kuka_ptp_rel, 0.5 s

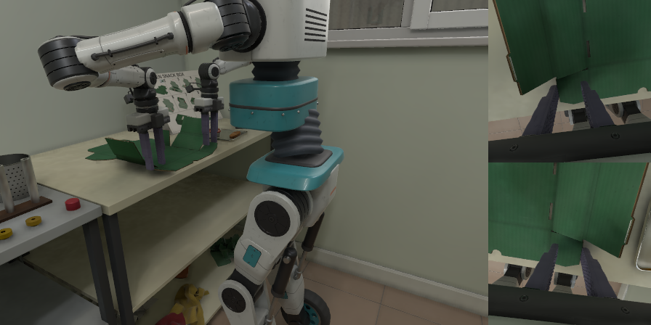R joints 78 41 -101 116 75 -74 77, 373 -132 816, 0 6 -100, 0 -100 -6, 40. L joints 71 47 -93 118 72 -79 73, 371 161 816, 0 -6 -100, 1 -100 6, 40. Torso joints 374. Base. Camera -336 837 1143, 47 -82 -33, -87 -50 -1

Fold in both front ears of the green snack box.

R: PTP_REL {A1 -2.53, A2 4.18, A3 0.81, A4 0.50, A5 -0.19, A6 5.62, A7 -4.04}
R: GRIP(39.6)
L: PTP_REL {A1 -2.75, A2 3.94, A3 1.00, A4 0.14, A5 0.45, A6 6.16, A7 -4.03}
L: GRIP(39.6)
